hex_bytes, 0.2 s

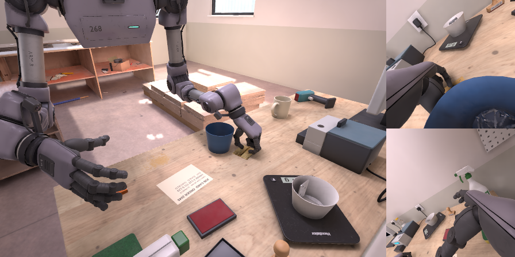R -158 258 347, 83 31 47, 49 1 -87, 96, tips 15 -34 109, 28 127 110, 5 128 111, -18 127 108, -44 120 88. L 195 466 653, 0 100 0, -78 0 62, 12, tips 15 -28 108, 23 -65 110, 5 -44 74, -11 -40 66, -27 -38 59. Base. Camera 1370, -1 49 87, 100 2 0

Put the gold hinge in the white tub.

8008008008008008000008008008008008008008008008008008008008008008007FF80381B800800800E0D800800800800800800800800800800800800800800800800800800
